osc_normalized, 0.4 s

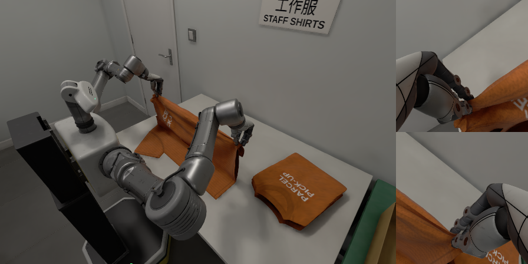R 493 -448 243, 0 0 -100, 100 1 0, 0, tips 17 39 135, 26 53 135, 5 55 136, -11 51 132. L 500 150 243, 0 0 -100, -100 0 0, 0, tips 17 -41 135, 27 -54 136, 3 -51 135, -11 -50 131. Base. Camera -52 -774 792, 53 57 -63, 72 -70 -2

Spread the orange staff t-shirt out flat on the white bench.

[-0.001, -0.003, 0.000, 0.000, 0.000, 0.000, 1.00, 0.000, 0.000, 0.000, 0.000, 0.000, 0.000, 0.000, 0.000, 0.000, 0.000, 0.000, 0.000, 0.000, 0.000, 0.000, 0.000, 0.000, 0.000, 1.00, 0.000, 0.000, 0.000, 0.000, 0.000, 0.000, 0.000, 0.000, 0.000, 0.000, 0.000, 0.000, 0.000, 0.000, 0.000]
